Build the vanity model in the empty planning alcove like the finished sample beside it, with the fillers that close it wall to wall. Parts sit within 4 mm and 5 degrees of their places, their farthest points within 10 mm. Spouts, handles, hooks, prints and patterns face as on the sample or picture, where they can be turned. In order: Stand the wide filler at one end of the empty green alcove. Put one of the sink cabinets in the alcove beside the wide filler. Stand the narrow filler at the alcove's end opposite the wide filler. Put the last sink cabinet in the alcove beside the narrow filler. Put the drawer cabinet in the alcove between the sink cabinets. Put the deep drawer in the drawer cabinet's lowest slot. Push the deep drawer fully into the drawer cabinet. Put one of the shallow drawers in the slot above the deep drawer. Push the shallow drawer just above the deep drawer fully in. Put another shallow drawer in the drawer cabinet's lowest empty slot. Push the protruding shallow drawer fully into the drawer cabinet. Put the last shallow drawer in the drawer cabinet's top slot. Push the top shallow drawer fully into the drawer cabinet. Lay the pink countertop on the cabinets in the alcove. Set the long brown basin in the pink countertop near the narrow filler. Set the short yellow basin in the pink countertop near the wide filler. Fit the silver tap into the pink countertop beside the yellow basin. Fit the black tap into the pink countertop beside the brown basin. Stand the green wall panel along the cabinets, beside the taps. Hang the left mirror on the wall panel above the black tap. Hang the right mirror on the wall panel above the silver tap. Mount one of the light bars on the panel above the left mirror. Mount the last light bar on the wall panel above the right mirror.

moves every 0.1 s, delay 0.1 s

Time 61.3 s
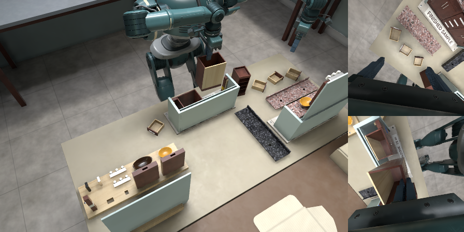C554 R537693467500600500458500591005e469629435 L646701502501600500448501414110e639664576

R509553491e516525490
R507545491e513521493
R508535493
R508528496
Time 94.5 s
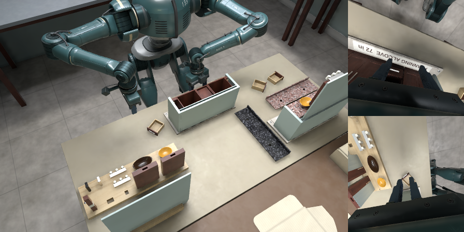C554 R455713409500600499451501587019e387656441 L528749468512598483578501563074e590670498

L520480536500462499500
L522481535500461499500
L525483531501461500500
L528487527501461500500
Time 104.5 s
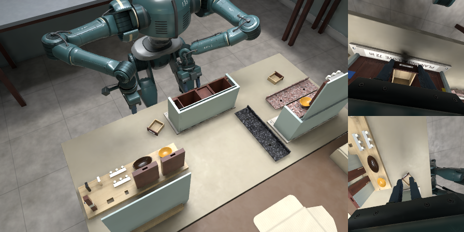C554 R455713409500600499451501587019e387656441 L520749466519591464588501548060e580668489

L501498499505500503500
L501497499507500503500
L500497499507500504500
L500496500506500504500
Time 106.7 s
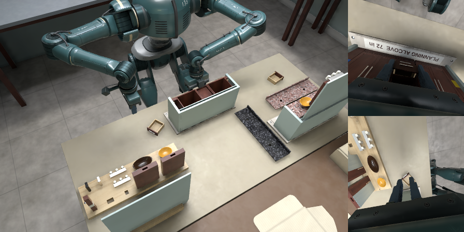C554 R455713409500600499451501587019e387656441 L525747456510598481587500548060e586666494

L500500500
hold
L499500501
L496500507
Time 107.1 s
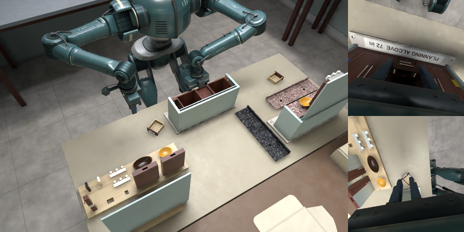C554 R455713409500600499451501587019e387656441 L526747456510598481587500548071e586666494

L494500512500501500500
L497500513500500500500
L503500510500498500500
L507500504500498500500
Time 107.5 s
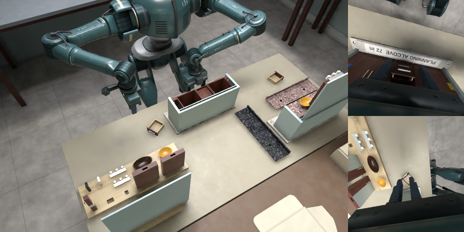C554 R455713409500600499451501587019e387656441 L524747461510598481587501549071e586666494

L509501499500498500500
L509500494
L508500490
L505500490
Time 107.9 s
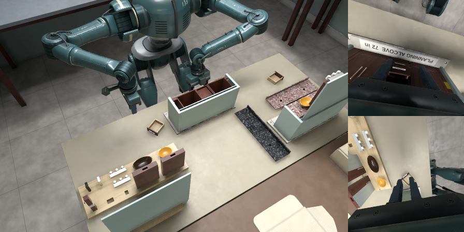C554 R455713409500600499451501587019e387656441 L528747460510598481586500551071e589666496

L503500492
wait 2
L502500498
hold
L501499499
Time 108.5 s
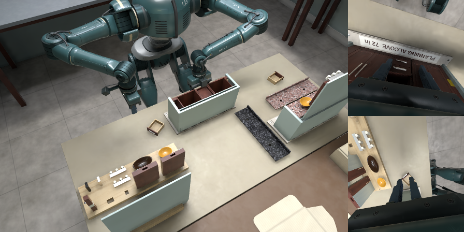C554 R455713409500600499451501587019e387656441 L529747457510598482587500550071e589666497

L496495507
L493491517500498500500e499491500
L498491527500489500500
L507494532500478500509
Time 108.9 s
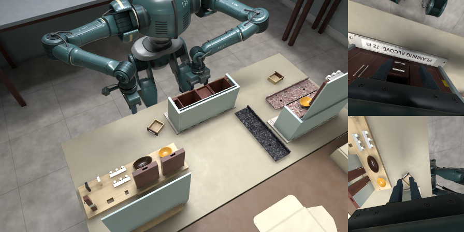C554 R455713409500600499451501587019e387656441 L527744462511598482585501553071e589664497

L516498534500469500500
L522502536501463500500
L525503536501459500500
L526502536501459499500
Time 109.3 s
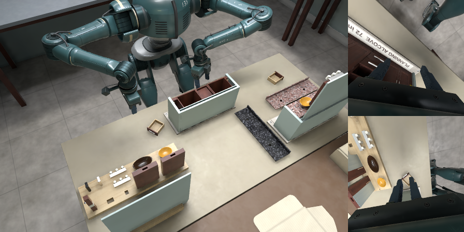C554 R455713409501600499451501587019e387656441 L535744477517598489550501586080e594665502

L526502535500459499500
L526502534500459500500
L527502532500459500500
L529502529501460500500
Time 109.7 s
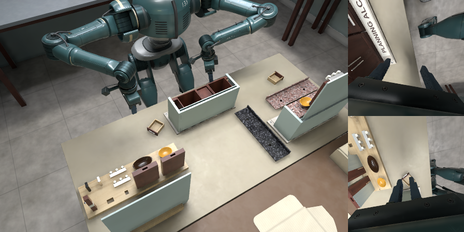C554 R455713409501600499451501587019e387656441 L546744492520598501491501600080e603668514

L530502526501460500500
L531502524500459500500e518500550
L532502522500459500500e514498552
L533502519500460500500
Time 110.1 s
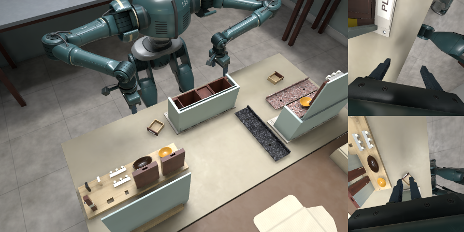C554 R455713409501600499451501587019e387656441 L560745503516598512435501576080e612670534

L535503517501460500500
L536503515501460500500
L536502514500460500500
L536502513500460500500
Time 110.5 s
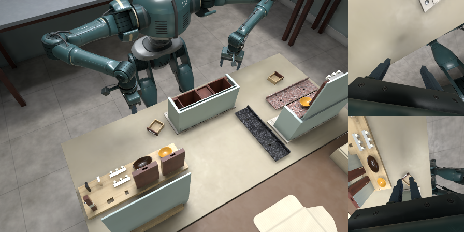C554 R455713409500600499451501587019e387656441 L576747511505598520403500525080e614670557

L537502511500460500500
L537502509500460500500
L538502506500460500500
L538502504501460500500
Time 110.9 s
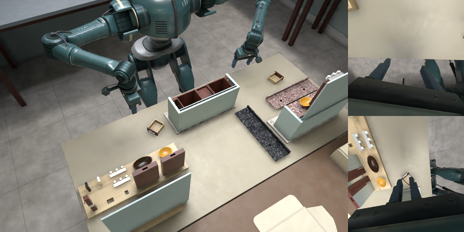C554 R455713409500600499451501587019e387656441 L592747516493598519406500465080e612670575

L538502501501460500500
L539502498500460499500
L540502496500460499500
L540501493500460500500
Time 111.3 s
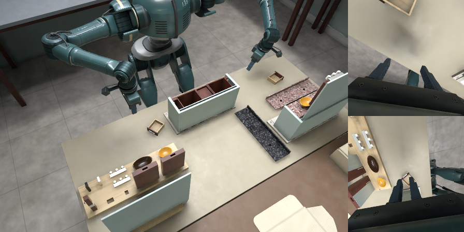C554 R455713409500600499451501587019e387656441 L609748516483598512444500417080e609670582

L540501492500460500500
L541502491501460500500
L542502490501460500500e504498490
L541501490500460499500e505498488
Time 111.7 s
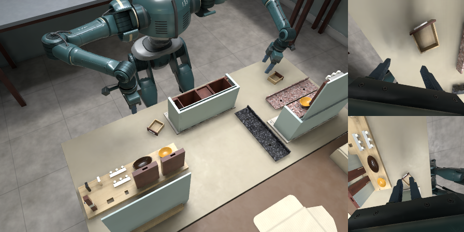C554 R455713409500600499451501587019e387656441 L626749513479598501501501400080e610671580

L540501491500462499500e504498490
L537501492500465500500
L528501493500474500500
L518501496500483499500
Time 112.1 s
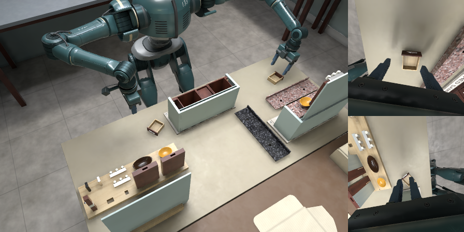C554 R455713409500600499451501587019e387656441 L643750509482598490554501416080e612670575

L509500498500491499500
hold
L500500500
hold
hold
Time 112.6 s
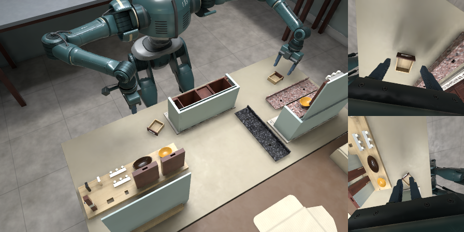C554 R455713409500600499451501587019e387656441 L646750508485598488563501422080e612670573

L500508501
L500517501
L499522500
L498522499
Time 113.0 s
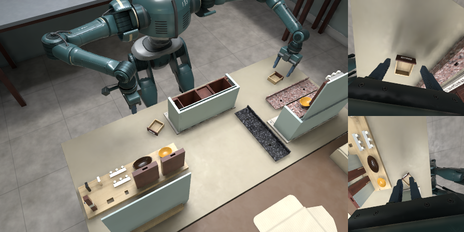C554 R455713409500600499451501587019e387656441 L646754508484598488563501422080e612671572

L498520499
L498517499
L499510499
hold
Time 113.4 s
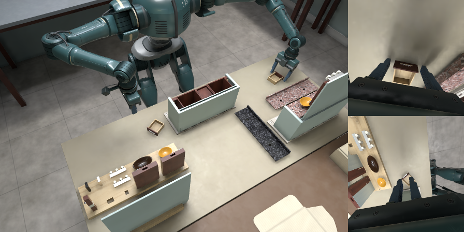C554 R455713409500600499451501587019e387656441 L645763508484598488562501422080e613674569

hold
L500500500500500500474
hold
hold
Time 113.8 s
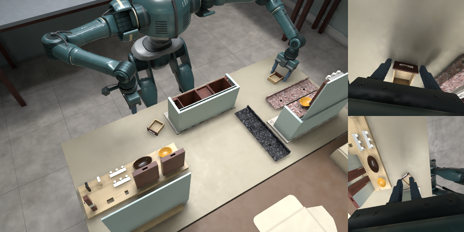C554 R455713409500600499451501587019e387656441 L645763508484598488562501422070e613674569

hold
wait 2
L500499500500500500493
L500493500500500500504
L499486500
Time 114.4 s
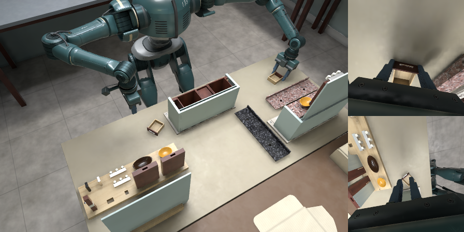C554 R455713409500600499451501587019e387656441 L645763508484598488562501422060e613674569

L499483500
L499485500500500501500
L500491500
hold
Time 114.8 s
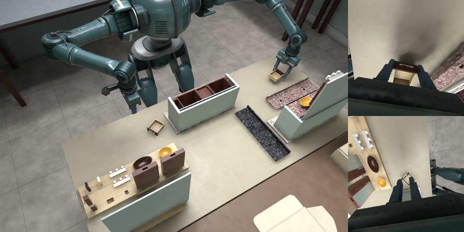C554 R455713409500600499451501587019e387656441 L645757508484598488563501422060e613672571

L500499500
hold
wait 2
L494497500500507500500
L486493500500515500500
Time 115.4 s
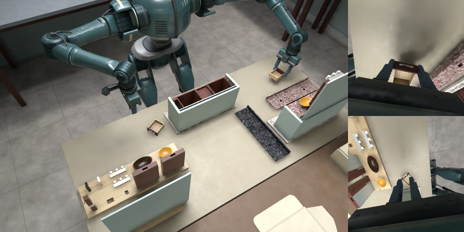C554 R455713409500600499451501587019e387656441 L645756508484598488563501422060e612672571

L477487500500524501500
L470483500500532501500
L466481500500538501500
L464480500500540502500e500494503
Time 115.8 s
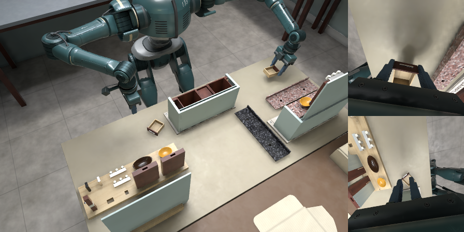C554 R455713409500600499451501587019e387656441 L636751508480598495533501406060e612671574

L464480501500541502500e501494500
L464481501500541501500e501496499
L464483500501540501500e502497496
L464484498501540502500e502497492
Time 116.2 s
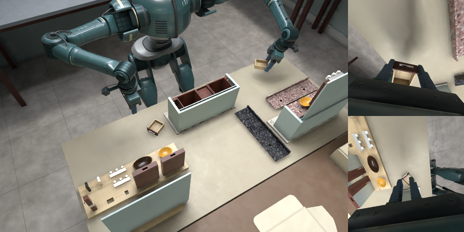C554 R455713409500600499451501587019e387656441 L621742508479597508472502404060e612669575

L465487497501540502500e502497488
L464490497501541501500e502497486
L464492495501541501500e503494481
L464494494501540501500
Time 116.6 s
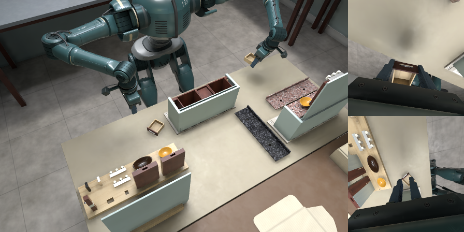C554 R455713409500600499451501587019e387656441 L605736507486597521422503438060e613668571

L464497493501540500500
L463499491501540500500
L463500490502540500500
L464500490502540500500
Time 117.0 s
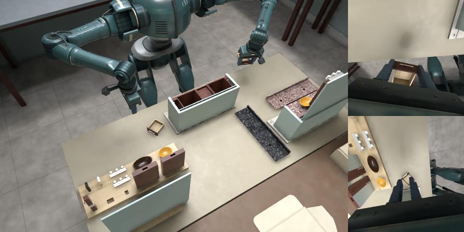C554 R455713409500600499451501587019e387656441 L589734503501596527400503494060e614666559

L464500490501540500500e497495460
L463500489501540500500e494494456
L463500489501540500500e491495455
L463500488501540500500
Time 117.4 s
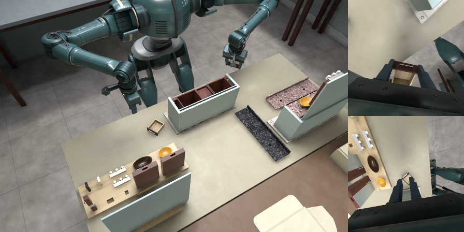C554 R455713409500600499451501587019e387656441 L573734499518596524415503553060e613664541

L463500487501540500500
L463501487501540499500
L463502486500540499500
L463502484500540499500e473497457
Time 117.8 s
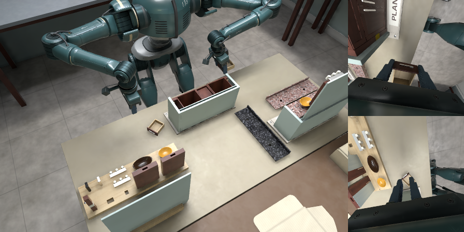C554 R455713409500600499451501587019e387656441 L557734493530595511461502592060e607664520

L463503482500540499500e471496460
L463504481500540499500e472498465
L463505480500540500500e471499470
L463505479500540500500e472497474
